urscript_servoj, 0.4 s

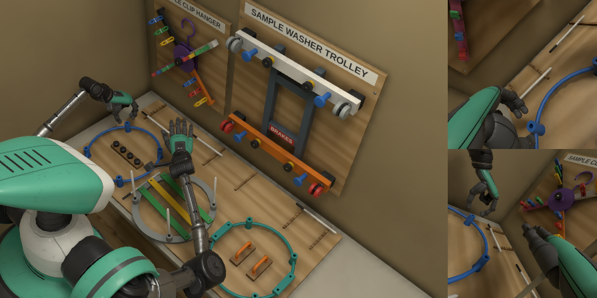R joints 56 10 -63 84 31 -37 18, 559 175 939, 33 35 -88, 57 67 48, 30, tips 55 104 75, 27 143 97, 4 153 102, -18 144 98, -40 122 85. L joints 28 48 -2 82 56 -70 -16, 555 449 903, 0 0 -100, -98 19 0, 36, tips 15 -21 125, 23 -72 125, 7 -72 125, -10 -40 66, -22 -39 60. Torso joints 274. Base. Camera -187 -659 2204, 51 43 -75, 69 -73 6
servoj([0.9726, 0.1679, -1.0971, 1.4597, 0.5375, -0.6485, 0.3084]) # right
rq_move(176) # right
set_thumb([0.055, 0.104, 0.075]) # right
set_index([0.027, 0.143, 0.097]) # right
set_middle([0.004, 0.153, 0.102]) # right
set_ring([-0.018, 0.144, 0.098]) # right
set_little([-0.040, 0.122, 0.085]) # right
servoj([0.4897, 0.8342, -0.0307, 1.4375, 0.9809, -1.2303, -0.2744]) # left
rq_move(161) # left
set_thumb([0.015, -0.021, 0.125]) # left
set_index([0.023, -0.072, 0.125]) # left
set_middle([0.007, -0.072, 0.125]) # left
set_ring([-0.010, -0.040, 0.066]) # left
set_little([-0.022, -0.039, 0.060]) # left
set_torso([0.274])
set_base([0.000, 0.000, 0.0000])

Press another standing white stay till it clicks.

servoj([0.9886, 0.1789, -1.0706, 1.5479, 0.5290, -0.7356, 0.3352]) # right
set_ring([-0.018, 0.144, 0.097]) # right
servoj([0.4824, 0.8392, -0.0239, 1.4513, 0.9835, -1.2338, -0.2685]) # left
set_index([0.024, -0.072, 0.125]) # left
set_ring([-0.010, -0.040, 0.065]) # left
